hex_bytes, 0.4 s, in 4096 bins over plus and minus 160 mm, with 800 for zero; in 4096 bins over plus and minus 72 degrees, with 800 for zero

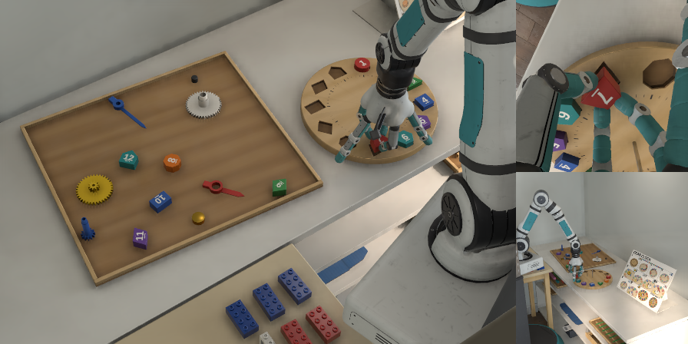R 274 1266 1072, -1 100 0, -26 0 96, 24, tips 0 -20 147, 101 -32 140, 12 17 147, -12 16 147, -95 -31 143. Base. Camera 1316, 1 79 61, 100 -2 0

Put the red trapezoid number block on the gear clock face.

8027F981B800800800F09800800800800800800800800800800800800800800800800800800
